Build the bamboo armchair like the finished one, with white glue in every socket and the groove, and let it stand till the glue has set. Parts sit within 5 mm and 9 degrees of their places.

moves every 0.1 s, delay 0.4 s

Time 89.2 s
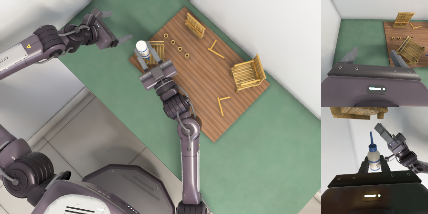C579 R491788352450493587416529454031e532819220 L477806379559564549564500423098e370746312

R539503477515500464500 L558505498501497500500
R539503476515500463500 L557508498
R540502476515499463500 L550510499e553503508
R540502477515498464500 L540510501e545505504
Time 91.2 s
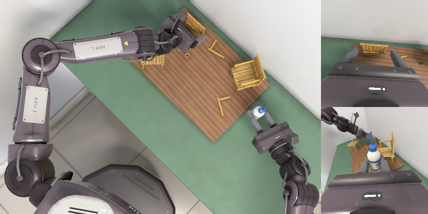C579 R576796305456527586589503545031e581772171 L529814382554564554571501429098e422742328

hold
R498499500 L498499500
R497500500 L498499501
hold
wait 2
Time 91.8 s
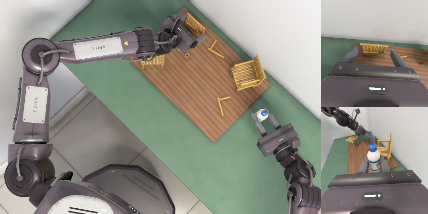C579 R576796305457528586589500545031e581772171 L529814382554564554571501429098e422742328

L504506504
L509512509
R499499500 L510514511
L508511509
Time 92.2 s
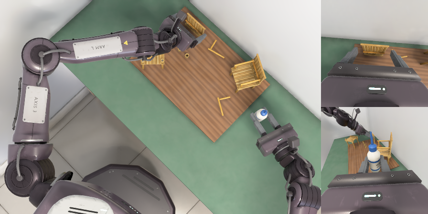C579 R576796305457528586589500545031e581772171 L529814383554564554571501429098e422742328

L504506505
hold
hold
hold
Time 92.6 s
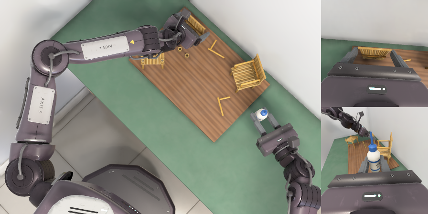C579 R576796305457528586589500545031e581772171 L534820387554564554571501429098e428746328

L498499500500499500474
hold
L499499499
hold
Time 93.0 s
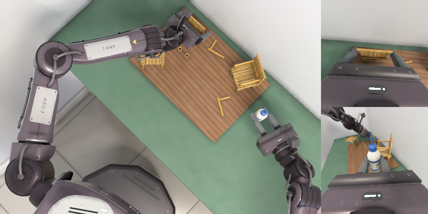C579 R576796305457528586589500545031e581772171 L534820388554564554571501429098e429747328

hold
hold
hold
hold
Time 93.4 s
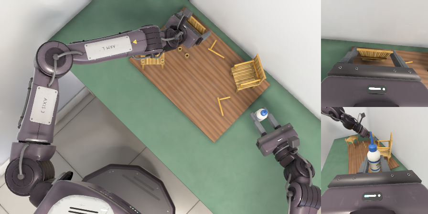C579 R576796305457528586589500545031e581772171 L534820388553564555571501430087e429747328

L498497499500500499492
L498488499
L496479499500499500500
L488476496499495500500
L477478492499491501500
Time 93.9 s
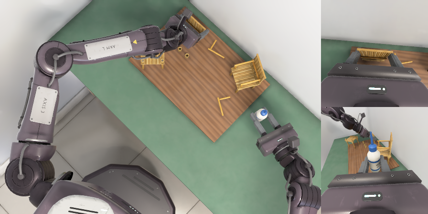C579 R576796305457528586589500545031e581772171 L534819387554564555571500430079e428747328

L465476488499485501500
L456473484499480501500e484483498
L452473481499476501500e491483497
L453476480498473501500e502486497
